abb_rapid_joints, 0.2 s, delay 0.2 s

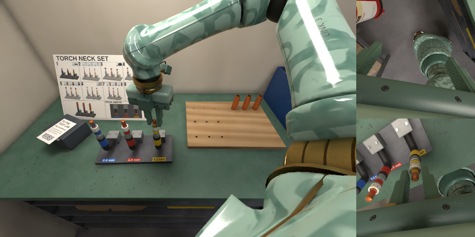R joints 139 41 -128 116 136 -83 139, 444 -201 196, 0 0 -100, -81 -59 0, 22. L joints 144 65 -109 123 158 -121 98, 383 290 298, 0 0 -100, 0 -100 0, 110. Torso joints 273. Base. Head -40 44. Camera 156 -53 511, 55 -46 -69, -64 -77 0
T_ROB_R: MoveAbsJ [139.0,41.1,-127.8,116.4,136.2,-82.6,138.9], vmax, fine, tool0;
T_ROB_R: g_MoveTo 21.7;
T_ROB_L: MoveAbsJ [144.1,64.8,-109.2,122.5,158.1,-121.3,98.3], vmax, fine, tool0;
T_ROB_L: g_MoveTo 110.0;
Set_torso [272.6];
Set_base [0.0,0.0,0.0];
Set_head [-40.0,43.9];

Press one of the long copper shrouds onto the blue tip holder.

T_ROB_R: MoveAbsJ [142.1,46.6,-125.8,115.9,141.0,-90.8,136.4], vmax, fine, tool0;
T_ROB_L: MoveAbsJ [144.2,64.7,-109.2,122.6,158.2,-121.4,98.4], vmax, fine, tool0;
Set_base [0.0,0.1,0.0];
